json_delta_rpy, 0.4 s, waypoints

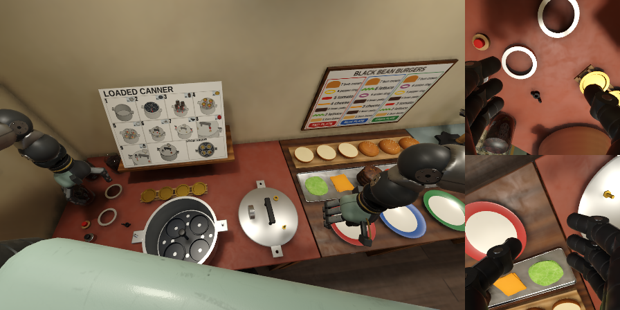R 354 -295 1009, 1 0 -100, 6 100 1, 45, tips 0 -30 145, 23 32 147, 0 32 147, -23 33 147. L 343 567 985, -1 0 -100, 82 -57 -1, 83, tips 0 52 145, 23 -48 147, 0 -48 147, -23 -48 147. Base. Camera 127 13 1589, 59 10 -80, 16 -99 0

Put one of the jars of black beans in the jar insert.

{"right": {"position": {"x": 0.1, "y": 0.2, "z": 0.1}, "thumb": {"thumb_x": 0.0, "thumb_y": 0.0, "thumb_z": -0.1}, "index": {"index_x": 0.0, "index_y": 0.2, "index_z": 0.2}, "middle": {"middle_x": 0.0, "middle_y": -0.3, "middle_z": -0.8}, "ring": {"ring_x": 0.0, "ring_y": 0.7, "ring_z": 0.2}}, "left": {"position": {"x": 41.6, "y": 37.2, "z": -18.0}, "rotation": {"roll": 0.2, "pitch": 0.0, "yaw": 5.7}, "grip": 0.65, "thumb": {"thumb_x": 0.0, "thumb_y": -1.5, "thumb_z": 0.2}, "index": {"index_x": 0.0, "index_y": -0.3, "index_z": -0.1}, "middle": {"middle_x": 0.0, "middle_y": -0.3, "middle_z": -0.1}, "ring": {"ring_x": 0.0, "ring_y": -0.3, "ring_z": -0.1}}, "base": {"forward": -0.2, "left": 0.1, "turn_left": 0.0}}
